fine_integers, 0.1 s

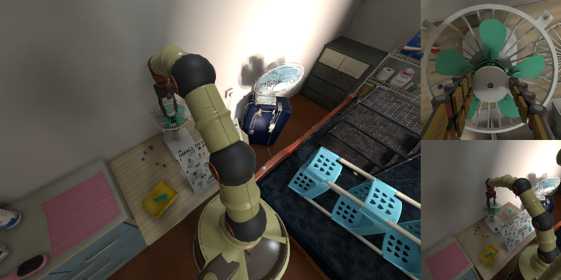R 715 -116 293, 0 0 -100, -17 -99 0, 53. Base. Camera 36 144 966, 44 -37 -82, -64 -77 0
71451,-11608,29271,31291,-2643,-15,5300,0,0,0

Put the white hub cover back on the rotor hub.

71443,-11623,28595,31301,-2645,-16,4270,9,-1,0
